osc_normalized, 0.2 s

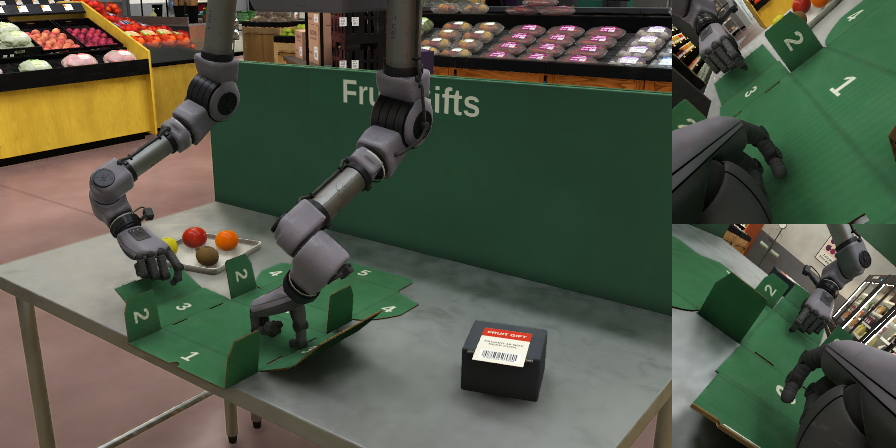R 243 -237 825, -1 25 -97, -2 97 25, 26, tips 16 18 109, 23 74 110, 5 43 74, -11 40 66, -27 38 60. L 225 98 800, 1 -4 -100, -9 99 -4, 25, tips 16 -19 107, 23 -74 109, 5 -44 74, -11 -40 66, -27 -37 60. Base. Camera 1047 1014 1423, -69 -65 -31, -68 73 -2

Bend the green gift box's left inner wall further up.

[-0.007, 0.091, 0.201, 0.010, 0.005, 0.001, 0.47, 0.000, 0.000, 0.000, 0.000, 0.000, 0.000, 0.000, 0.000, 0.000, 0.000, 0.000, 0.000, 0.000, 0.000, 0.000, 0.000, 0.000, 0.000, 0.000, 0.000, 0.000, 0.46, -0.001, 0.002, 0.007, 0.000, 0.000, 0.000, 0.000, 0.000, 0.000, 0.000, 0.000, 0.000, 0.000, 0.000, 0.000, 0.000, 0.000, 0.000]
